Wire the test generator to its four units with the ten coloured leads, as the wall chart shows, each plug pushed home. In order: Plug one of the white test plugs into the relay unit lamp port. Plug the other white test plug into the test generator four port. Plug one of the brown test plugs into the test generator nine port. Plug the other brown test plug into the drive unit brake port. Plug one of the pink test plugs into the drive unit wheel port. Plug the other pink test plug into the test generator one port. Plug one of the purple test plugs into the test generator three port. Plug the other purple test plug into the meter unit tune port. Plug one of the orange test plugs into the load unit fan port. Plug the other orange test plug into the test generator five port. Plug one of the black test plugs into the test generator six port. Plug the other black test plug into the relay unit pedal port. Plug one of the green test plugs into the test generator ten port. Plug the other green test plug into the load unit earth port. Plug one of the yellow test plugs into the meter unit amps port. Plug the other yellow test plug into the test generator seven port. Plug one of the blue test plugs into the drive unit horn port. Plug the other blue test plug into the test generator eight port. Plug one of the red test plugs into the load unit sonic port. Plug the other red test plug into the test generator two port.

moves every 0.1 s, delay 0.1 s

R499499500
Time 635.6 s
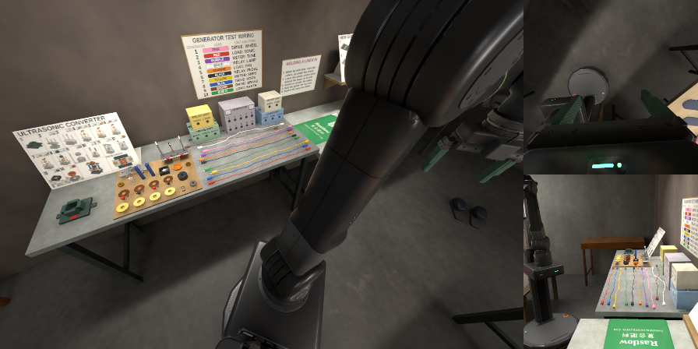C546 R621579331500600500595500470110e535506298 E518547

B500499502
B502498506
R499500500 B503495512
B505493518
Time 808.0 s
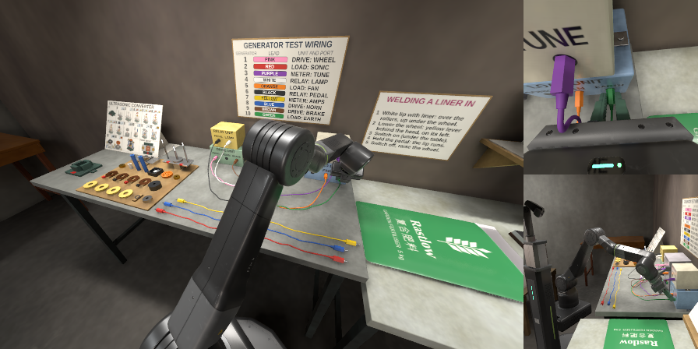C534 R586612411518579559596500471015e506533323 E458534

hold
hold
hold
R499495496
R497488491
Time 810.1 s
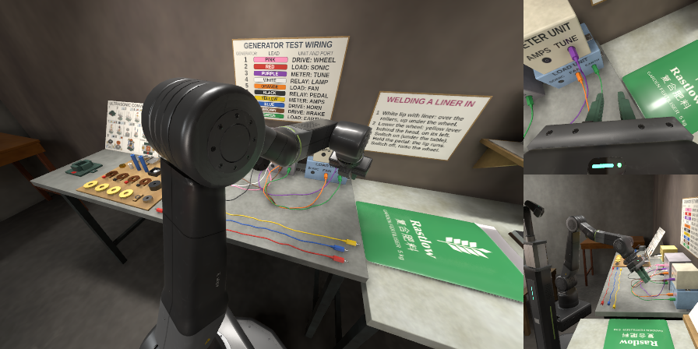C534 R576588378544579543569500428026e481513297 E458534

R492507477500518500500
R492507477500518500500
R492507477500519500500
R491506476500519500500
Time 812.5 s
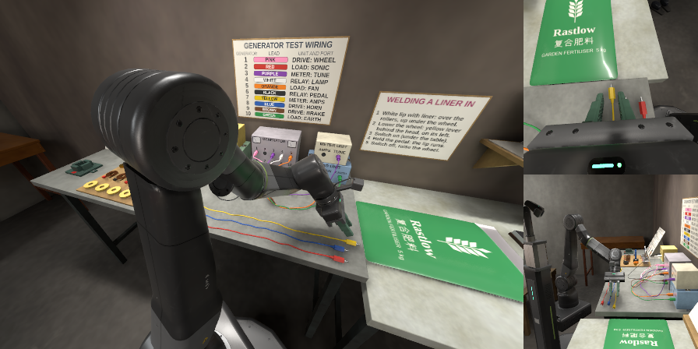C534 R566607338559579482471500404026e477512294 E458534

R509515496
R509521496
R507523496
R503520497
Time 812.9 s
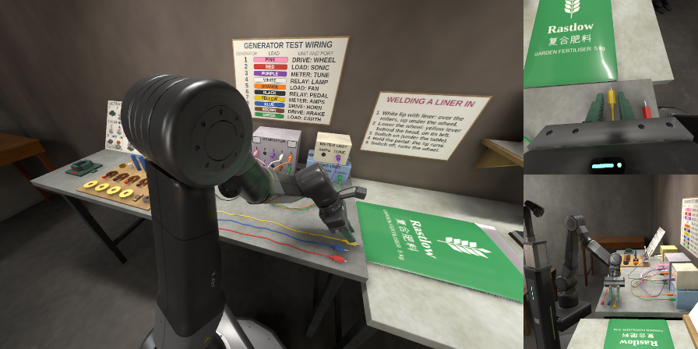C534 R570617336559579482471500404026e482514298 E458534

R500516499
R499508500
hold
hold
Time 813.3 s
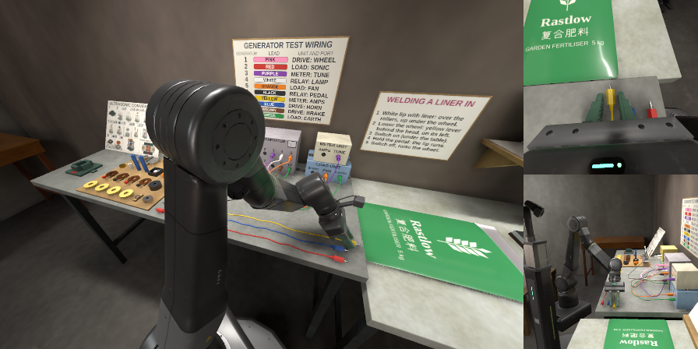C534 R570620336559579482471500404026e484515300 E458534

R499500499500501500474
hold
R499499500
hold
hold
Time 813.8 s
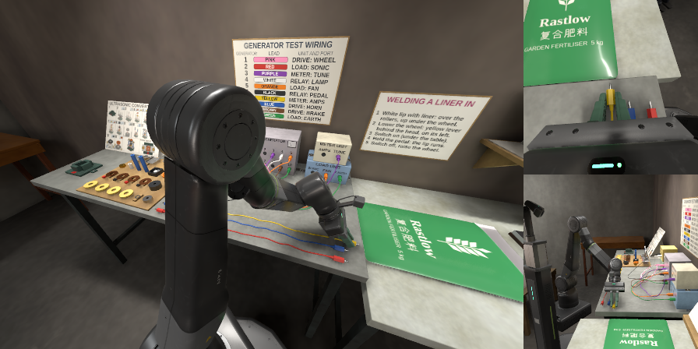C534 R570620336558579481470500405015e484515300 E458534

hold
R500498500
R499491502500499500500
R499484504500497500500
R498483511500493499500
R497486518500489500500
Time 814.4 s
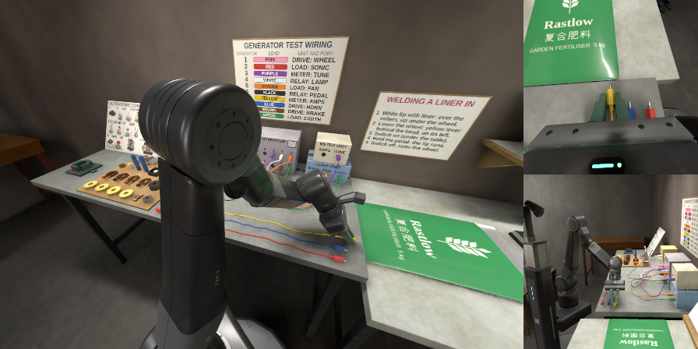C534 R570615339560579485475500403015e482514298 E458534

R496486525500485500500
R496484529500482500500
R496483531501481500500
R496482531501482500500
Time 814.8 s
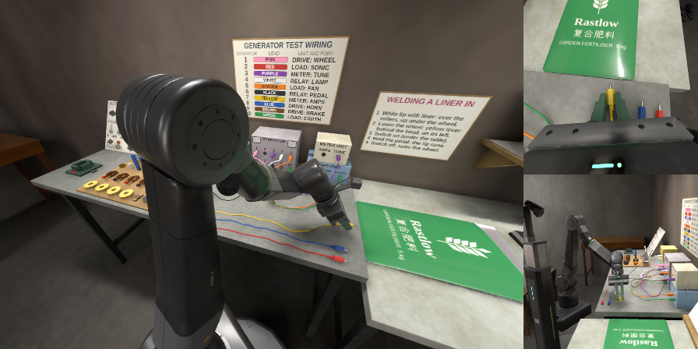C534 R568608351561579500501500400015e478513296 E458534

R496482531500482500500
R495483531500481500500
R495484531500481500500
R495483531501481500500
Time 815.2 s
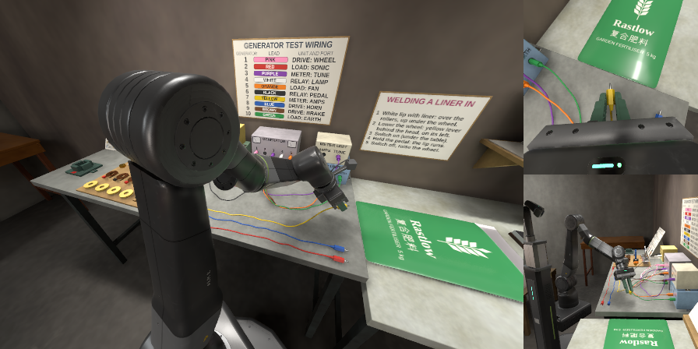C534 R567602363560579515525500403015e477512295 E458534

R495483530501481500500
R495483530500482500500
R495483531500482500500
R495483531500481500500
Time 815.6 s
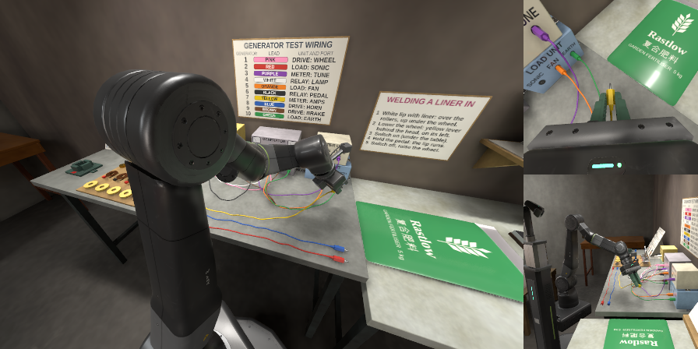C534 R565595376553579531551500414015e476513297 E458534

R495483531500481500500
R495483530500481500500
R495483530500481500500
R495483530501481500500
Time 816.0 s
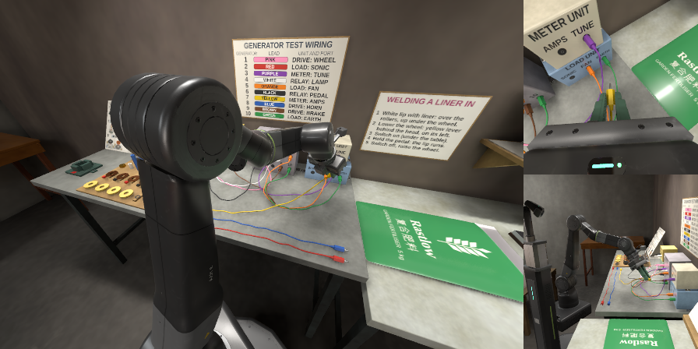C534 R563586392540579546576500434015e479514300 E458534

R495485530501482500500
R496487529500482500500
R499498528500482500500
R502508526500483500500
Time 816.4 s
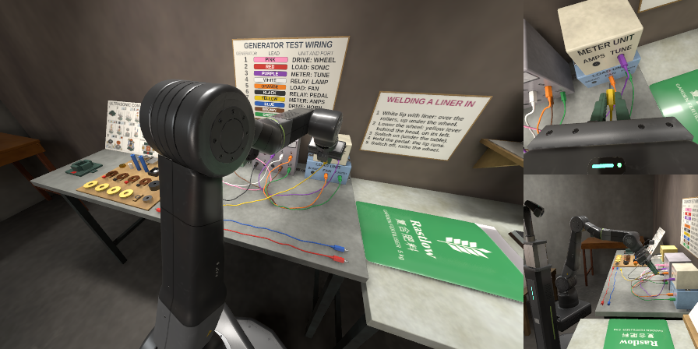C534 R561582403528579555589500454015e483517306 E458534

R503512520500487500500
R502509512501492500500
R501504505501496500500
R500501501
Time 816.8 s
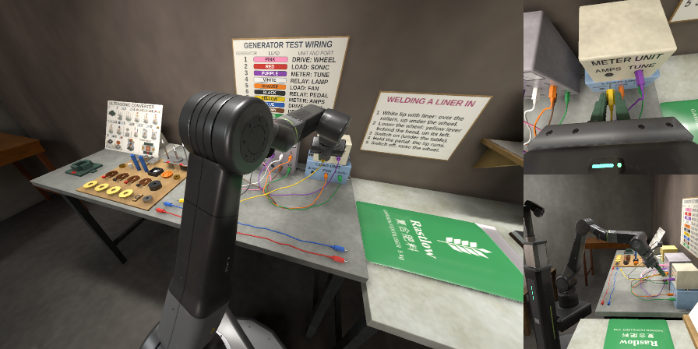C534 R562587411518579559595500470015e488520312 E458534

hold
hold
hold
R500500504
R502500509
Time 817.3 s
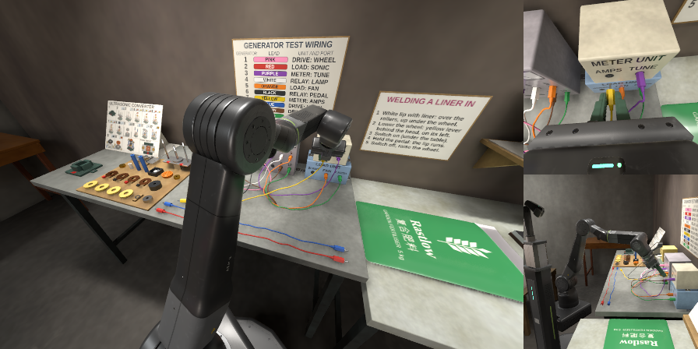C534 R563587412518579559596500471015e488520312 E458534

R502500509
R502499507
R502499507
R502500508
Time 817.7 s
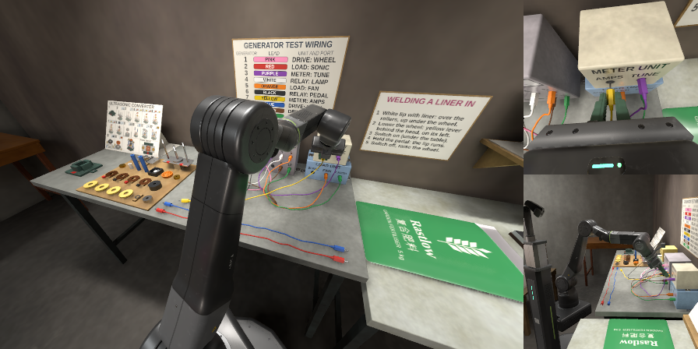C534 R564587415518579559596500471015e490522315 E458534

R502500509
R502500510
R502500510
R502500511
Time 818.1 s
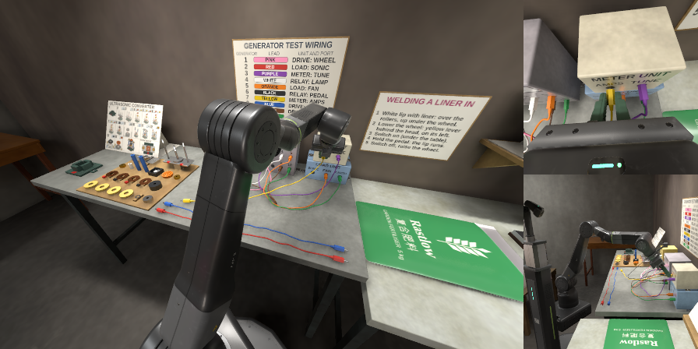C534 R565587419517579558596500471015e491524319 E458534

R501500507
hold
R500500503
R499500499
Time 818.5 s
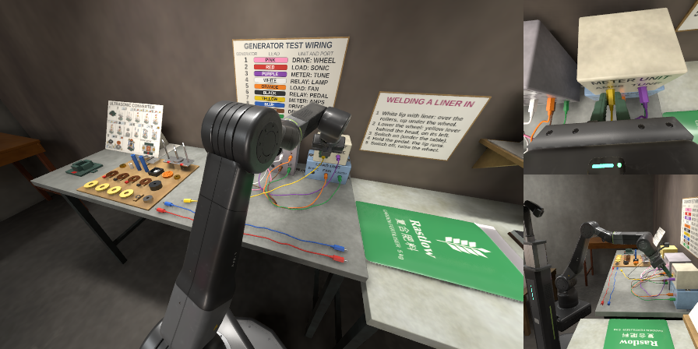C534 R565587419517580558596500471015e492524319 E458534

R498500499
R498500499
hold
hold
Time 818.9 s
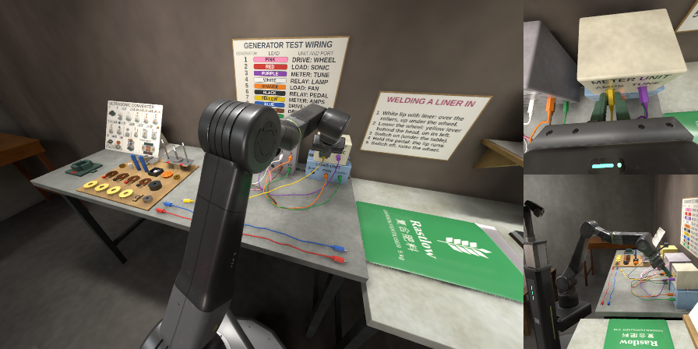C534 R565587418518579559595500470015e491523317 E458534

R498500499500500500511
hold
hold
hold
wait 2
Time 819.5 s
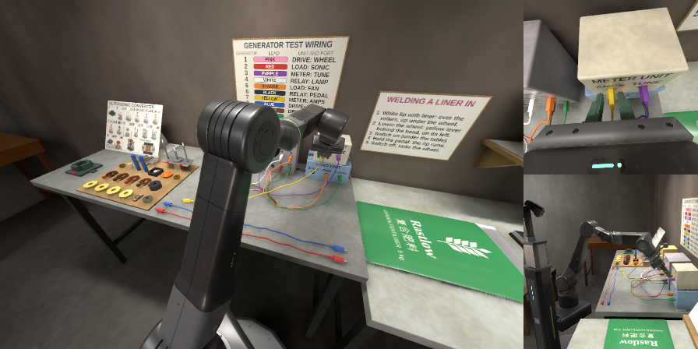C534 R565587418518579559596500470026e491523317 E458534

R499495496
R497487491
R493480485500499500500
R487478481500497500500
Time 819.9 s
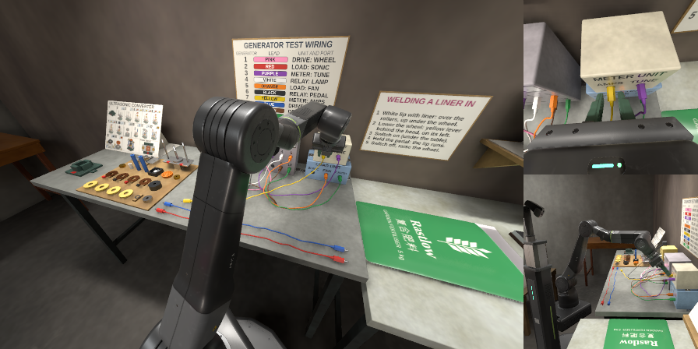C534 R563582415518579559596500471026e489521314 E458534

R478484482500493500500
R467494486500488500500
R459502490500484500500
R454505491500482500500
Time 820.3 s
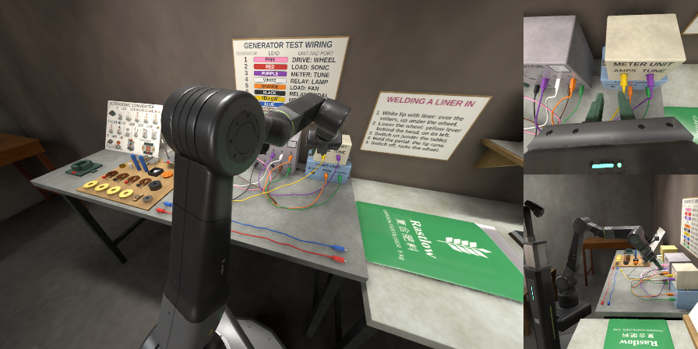C534 R550579408508579561599500487026e483516305 E458534

R452507491500482500500
R452508491499481500500
R453508491499481500500
R453507490500481500500
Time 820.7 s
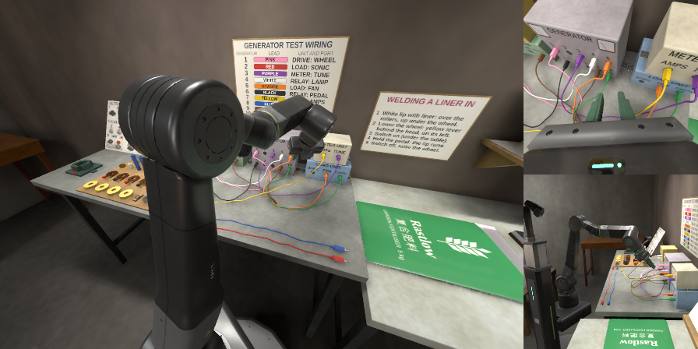C534 R530583404491579561599500515026e477513299 E458534

R452507490500481501500
R452507490500481501500
R452507490500481500500
R453507490500481500500
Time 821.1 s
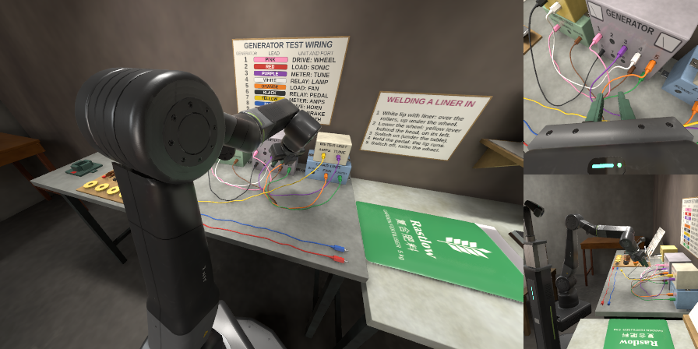C534 R509586400474579556590500543026e472511294 E458534

R453507490500481500500
R453507490499481500500
R452507490499481500500
R453508490500481501500
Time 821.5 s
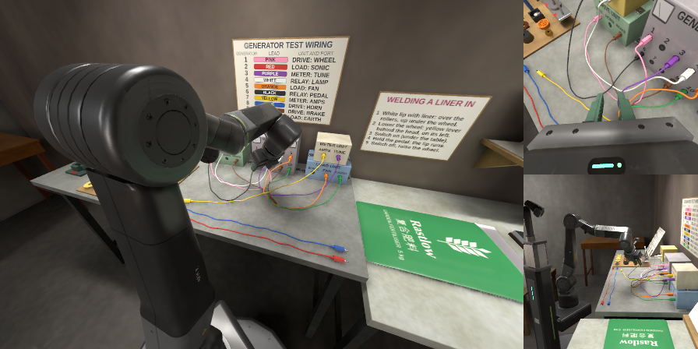C534 R486590395458579544572500569026e469511292 E458534

R453507489500481501500
R453507489500481500500
R453507489500481500500
R454507490500482500500
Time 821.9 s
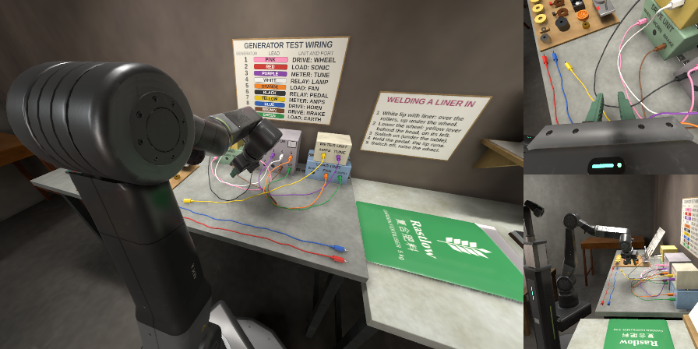C534 R466593391447579531550500587026e466510292 E458534

R453507489500481501500
R453507489500481501500
R454507489500481500500
R454507489500481500500
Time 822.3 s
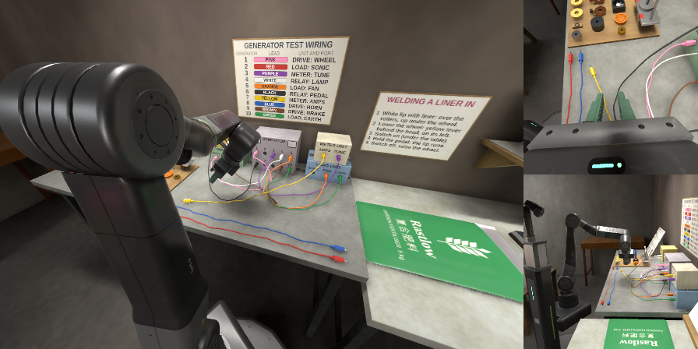C534 R448596387441579516526500596026e463511294 E458534

R455511490500483500500
R458517491500485500500
R467520493500489500500
R479519496500494501500
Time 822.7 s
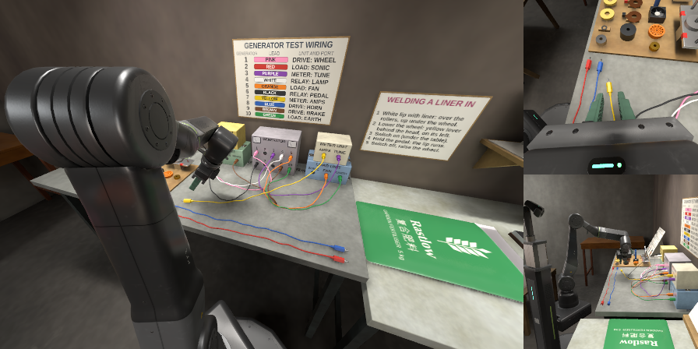C534 R430603383439579503504500600026e459512299 E458534

R490513499
R497505500
hold
hold
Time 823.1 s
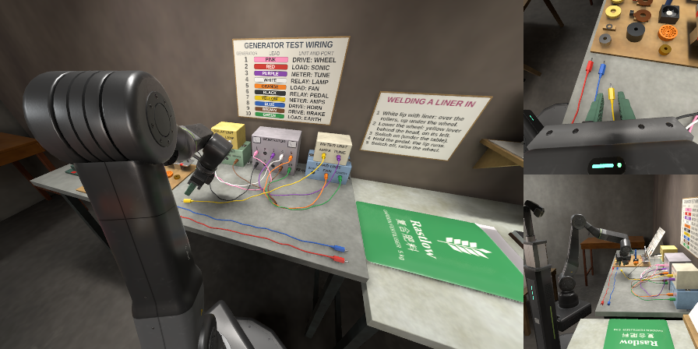C534 R427607383438579501502500600026e458513301 E458534

hold
hold
R494507499
R490515499
R490521500
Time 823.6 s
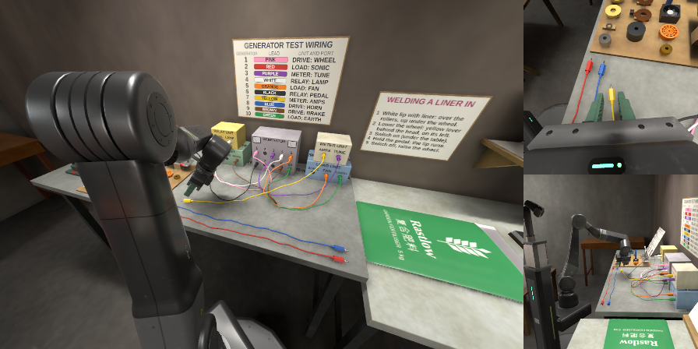C534 R425610383438579501502500600026e458513303 E458534

R492523500
R495521499
R498516499
R500508499
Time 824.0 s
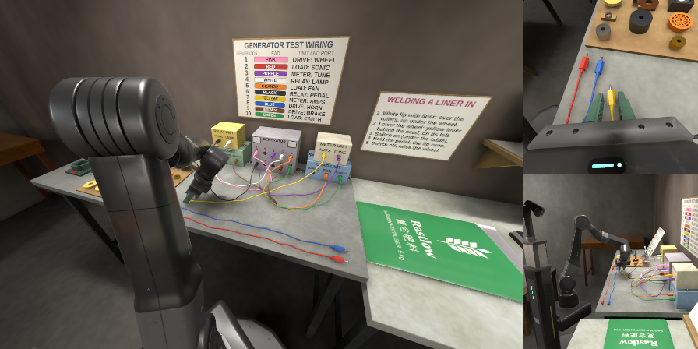C534 R423619383438579501502500600026e456515308 E458534

hold
hold
R500499499500500499474
hold
R500500499500500500500
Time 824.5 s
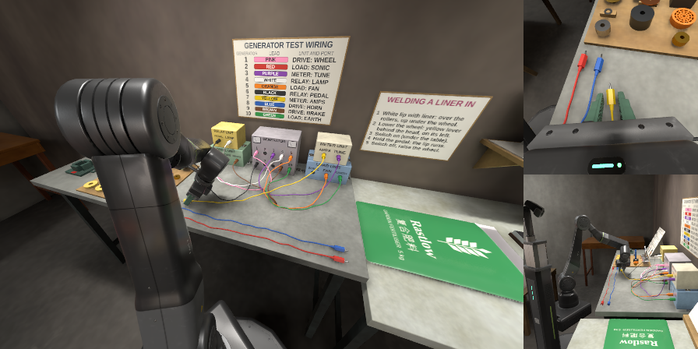C534 R423620383439579501502500600026e456515308 E458534

hold
hold
hold
R500498500
R501491501500501500500
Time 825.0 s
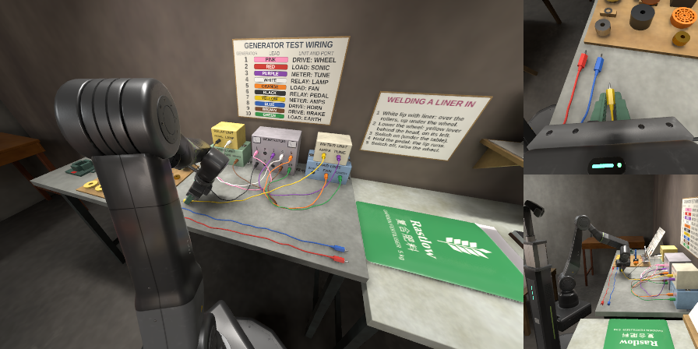C534 R423620383439579501502500600015e456515309 E458534

R504484502500503500500
R511483505500507500500
R517487509500511500500
R523488513500515500500
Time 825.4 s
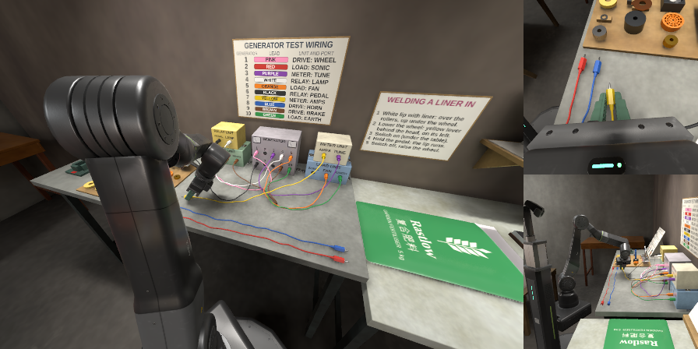C534 R427614385439579506510500599015e458514304 E458534

R526487515500517500500
R527486516501518500500
R528487516501518500500
R528488517500519500500
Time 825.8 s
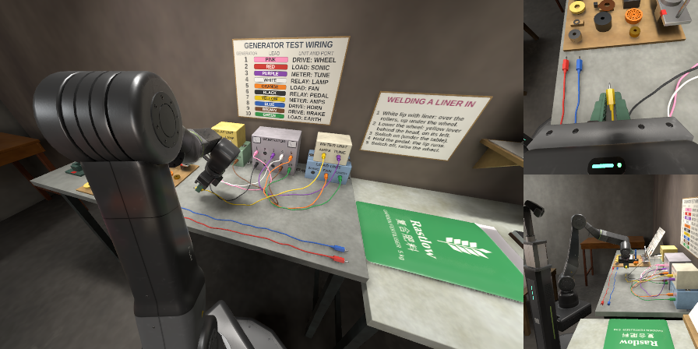C534 R438609392442579522535500594015e461512300 E458534

R528488517500519499500
R528487516500518499500
R528488516500518500500
R527489516500518500500
